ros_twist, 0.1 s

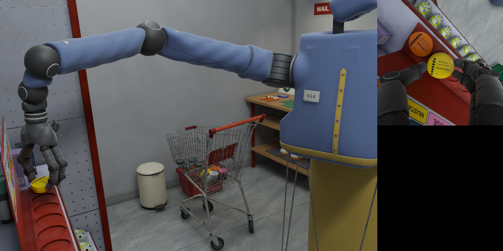R 1013 -501 1175, 7 -5 -100, -33 94 -7, 59, tips 0 -41 177, 15 40 178, -15 41 178. Base. Camera 1403 478 1589, -70 -66 -28, -67 74 -6

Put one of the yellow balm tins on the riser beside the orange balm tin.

twist: {linear: {x: 0.004, y: -0.003, z: -0.004}, angular: {x: 0.00, y: 0.00, z: 0.00}}
gripper: {position: 0.045}
thumb: {thumb_x: 0.000, thumb_y: 0.000, thumb_z: 0.000}
index: {index_x: 0.000, index_y: 0.000, index_z: 0.000}
middle: {middle_x: 0.000, middle_y: 0.000, middle_z: 0.000}
cmd_vel: {linear: {x: 0.000, y: 0.000}, angular: {z: 0.00}}
